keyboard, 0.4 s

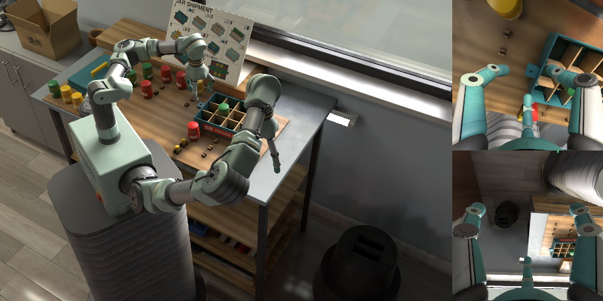R 80 1065 1027, 0 100 0, -53 0 85, 142, tips 0 -82 147, 71 41 147, -71 41 147. L -145 1340 1648, 1 100 1, 95 -1 33, 69, tips 0 43 146, 36 -21 146, -37 -21 146. Base. Camera 2340, -2 72 70, 100 2 0

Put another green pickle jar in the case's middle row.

L> a82 r1 w49 q1
